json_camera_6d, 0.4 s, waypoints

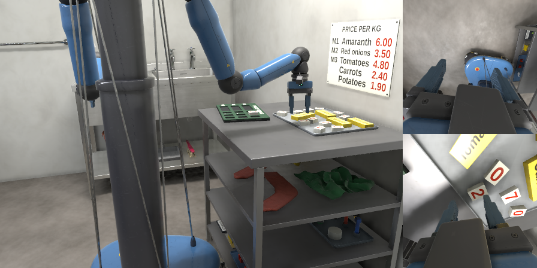R 413 -100 1380, 5 98 20, 99 -2 -12, 54. L -496 -149 1652, 3 95 30, 100 -2 -6, 94. Base. Camera 1216, -3 -95 -30
{"right": {"position": [0.413, -0.100, 1.380], "rotation": [0.108, -0.203, 0.973, 0.993, -0.024, -0.115], "gripper": 0.054}, "left": {"position": [-0.496, -0.149, 1.652], "rotation": [0.051, -0.299, 0.953, 0.998, -0.018, -0.059], "gripper": 0.094}, "base": [0.000, 0.000, 0.000]}

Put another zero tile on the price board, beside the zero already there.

{"right": {"position": [0.531, -0.063, 1.280], "rotation": [0.219, -0.134, 0.966, 0.976, 0.033, -0.217], "gripper": 0.054}, "left": {"position": [-0.496, -0.149, 1.651], "rotation": [0.051, -0.300, 0.953, 0.998, -0.017, -0.059], "gripper": 0.094}, "base": [0.000, 0.000, 0.000]}
